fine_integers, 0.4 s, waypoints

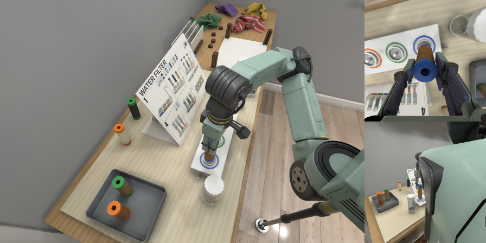R 483 172 183, 0 0 -100, -38 92 0, 36. Base. Camera 299 396 685, 50 -31 -81, -55 -84 -2
48306,17193,18254,-6075,30775,35,3591,0,0,0

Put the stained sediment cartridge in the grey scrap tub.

48496,24677,20930,-6469,30727,14,2699,-6,-19,3
